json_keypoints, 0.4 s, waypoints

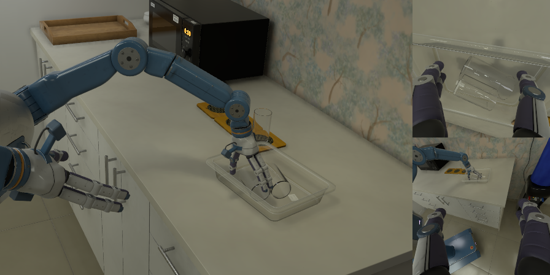R 549 -254 421, 28 82 -50, 91 -40 -13, 126, tips 0 -75 146, 12 74 147, -12 74 147. L 702 403 69, 23 4 -97, -82 55 -17, 126, tips 0 75 145, 12 -74 147, -12 -74 147. Camera 924 -896 892, -24 85 -47, 95 30 6
{"right": {"points": [514.7, -352.4, 480.8, 482.3, -225.4, 430.3, 615.2, -283.1, 411.2], "thumb": [0.0, -74.9, 145.6], "index": [11.5, 73.6, 146.7], "middle": [-11.5, 73.6, 146.7]}, "left": {"points": [675.0, 398.3, 186.1, 642.7, 443.4, 57.0, 761.8, 362.5, 81.6], "thumb": [0.0, 75.1, 145.4], "index": [11.5, -74.1, 146.5], "middle": [-11.5, -74.1, 146.5]}}

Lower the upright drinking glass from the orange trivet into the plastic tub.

{"right": {"points": [513.7, -352.3, 481.2, 482.4, -225.1, 430.6, 614.9, -283.6, 412.1]}, "left": {"points": [669.5, 390.7, 165.2, 637.5, 435.5, 36.0, 756.3, 354.2, 60.9]}}
